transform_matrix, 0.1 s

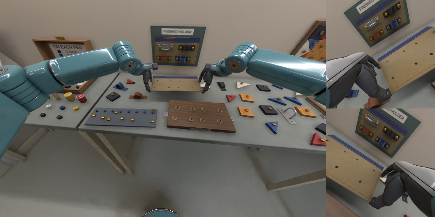R 694 -143 65, 5 20 -98, 100 4 6, 47, tips 13 4 123, 15 89 124, 6 44 75. L 676 118 65, 8 -20 -98, -99 -9 -6, 47, tips 13 -5 122, 15 -89 124, 6 -44 74. Base. Head 5 46. Camera 208 8 380, 70 7 -72, 9 -100 0
right matrix: -0.052 0.997 0.052 0.694 0.978 0.040 0.203 -0.143 0.200 0.062 -0.978 0.065; gripper: 0.047; thumb: 0.013 0.004 0.123; index: 0.015 0.089 0.124; middle: 0.006 0.044 0.075
left matrix: 0.080 -0.994 0.078 0.676 -0.976 -0.094 -0.195 0.118 0.201 -0.061 -0.978 0.065; gripper: 0.047; thumb: 0.013 -0.005 0.122; index: 0.015 -0.089 0.124; middle: 0.006 -0.044 0.074
base: 0.000 0.000 0.000
head: 0.094 0.798

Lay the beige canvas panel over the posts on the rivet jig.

right matrix: -0.039 0.998 0.045 0.655 0.977 0.028 0.211 -0.164 0.209 0.053 -0.976 0.066; thumb: 0.016 0.004 0.123; index: 0.016 0.089 0.124
left matrix: 0.056 -0.996 0.065 0.641 -0.976 -0.069 -0.206 0.090 0.210 -0.052 -0.976 0.066; thumb: 0.017 -0.004 0.123
